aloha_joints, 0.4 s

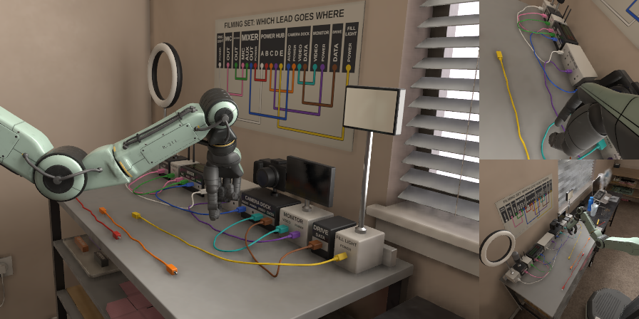R joints 18 48 72 23 -110 -59, 713 -134 877, -15 -18 -97, 60 76 -24, 5, tips 19 39 149, 21 74 150, 8 52 89, -13 48 79. Torso joints 524. Base. Camera 332 -1006 1217, 44 87 -22, 89 -45 3
[0.314, 0.829, 1.263, 0.408, -1.918, -1.037, 0.05, 0.019, 0.039, 0.149, 0.021, 0.074, 0.150, 0.008, 0.052, 0.089, -0.013, 0.048, 0.079, 0.524, 0.000, 0.000, 0.000]

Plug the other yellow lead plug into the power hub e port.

[0.306, 0.753, 1.368, 0.515, -1.925, -0.700, 0.05, 0.019, 0.038, 0.149, 0.021, 0.074, 0.150, 0.008, 0.052, 0.089, -0.013, 0.048, 0.079, 0.524, 0.000, 0.000, 0.000]
